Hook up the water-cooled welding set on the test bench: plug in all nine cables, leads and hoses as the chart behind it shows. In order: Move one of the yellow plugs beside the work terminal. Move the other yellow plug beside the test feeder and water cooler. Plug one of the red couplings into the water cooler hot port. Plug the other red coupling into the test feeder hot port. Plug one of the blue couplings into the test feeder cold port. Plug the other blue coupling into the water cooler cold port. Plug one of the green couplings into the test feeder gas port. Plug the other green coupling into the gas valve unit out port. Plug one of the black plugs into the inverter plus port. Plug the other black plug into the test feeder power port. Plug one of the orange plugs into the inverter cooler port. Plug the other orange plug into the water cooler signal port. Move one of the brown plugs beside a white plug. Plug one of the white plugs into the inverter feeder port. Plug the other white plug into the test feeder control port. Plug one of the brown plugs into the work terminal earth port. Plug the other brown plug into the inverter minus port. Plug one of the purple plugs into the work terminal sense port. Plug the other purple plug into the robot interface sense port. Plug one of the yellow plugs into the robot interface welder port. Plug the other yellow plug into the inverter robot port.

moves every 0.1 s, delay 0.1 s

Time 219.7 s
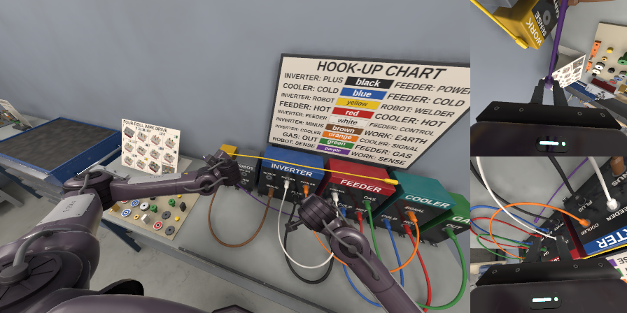C541 R573628322552576540460480590031e594613228 L467611378455543578439549438017e407581312

R482499514504503504500 L480454497509504503500
R484500512504502503500 L483459497508503503500
R488500508503501503500 L486467498507503502500
R494500504 L493481498504502501500
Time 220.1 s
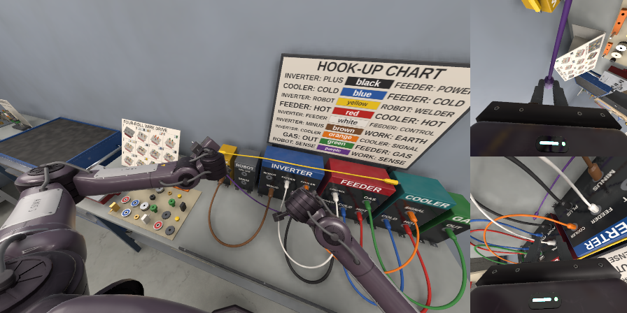C541 R566628328550576542465473590031e592613236 L459592377458530586434554449017e396570307

hold
R501499499
hold
hold
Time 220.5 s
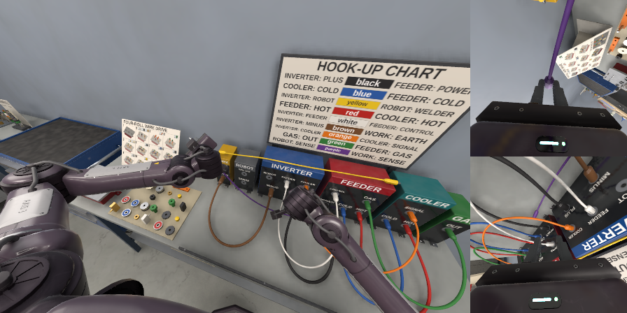C541 R565628329549576542466472590031e591614237 L458590377459528587433555451017e393568306

hold
R501499497
R502500497 L501499497
hold
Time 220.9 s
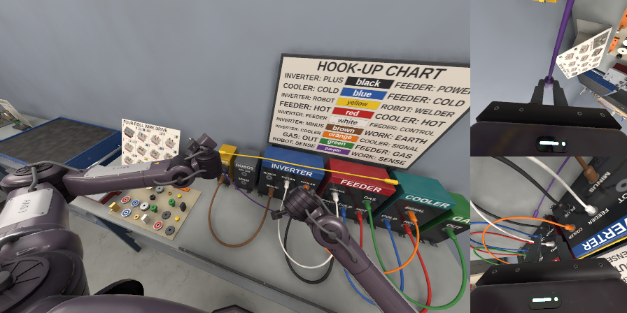C541 R565628329549576542466472590031e591614237 L458590377459528587433555450017e393568306

R501500498
hold
hold
B500502500
B499508501
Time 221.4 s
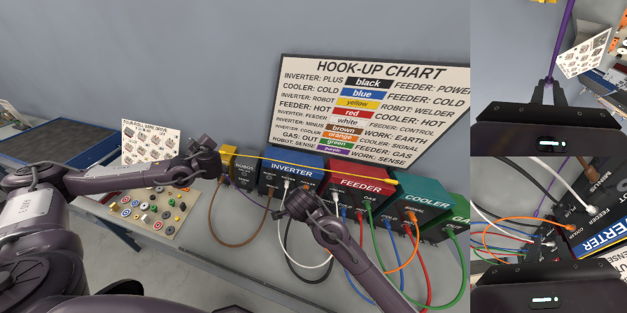C541 R565628328549576542466472590031e591614237 L458590377459528587433555450017e393568306

B498518502
B496529504
R494498500 B495537505
B494544506
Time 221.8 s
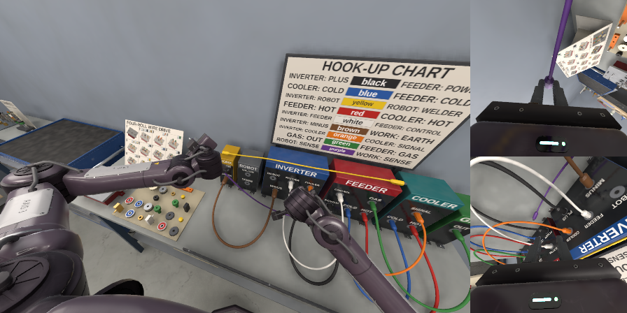C541 R564628329548577542466472590031e588614237 L457589377459528587433555450017e391568306

B494550506
B493554507
B493556507
B493555507
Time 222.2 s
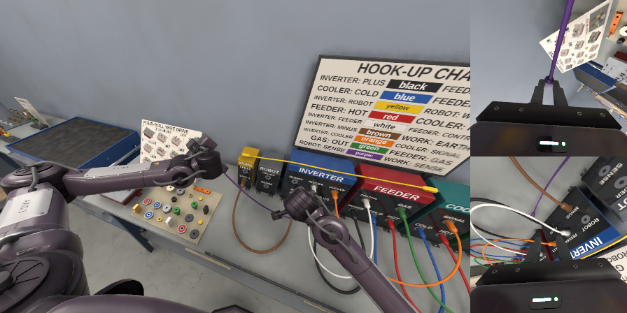C541 R565628328549576542466472590031e591614237 L458590377459528587433555450017e393568306

B493553507
B493550507
B494545506
B495539505
